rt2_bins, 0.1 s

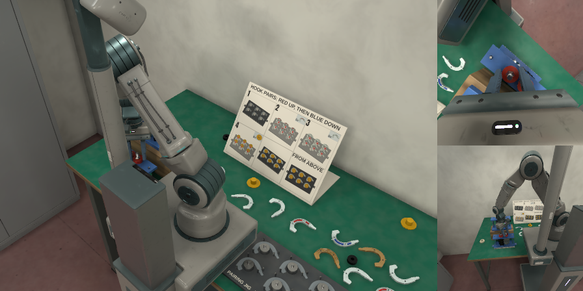R 117 370 964, -17 -20 -97, -72 70 -2, 36. Base. Camera -493 -590 1971, 55 52 -66, 68 -74 -1

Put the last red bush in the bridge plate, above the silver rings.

0 128 128 128 128 128 128 196 128 128 128
